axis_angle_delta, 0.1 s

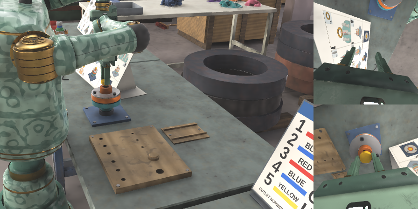R 330 147 138, 0 0 -100, -3 100 0, 34. L 387 374 242, 1 -9 -100, -100 -2 0, 59. Base. Camera -7 -1174 683, 35 83 -43, 93 -37 4

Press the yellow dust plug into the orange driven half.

right position: 0.1 -0.1 0.0; rotation: 0.89 -0.45 -0.04 0.1; gripper: 2.4
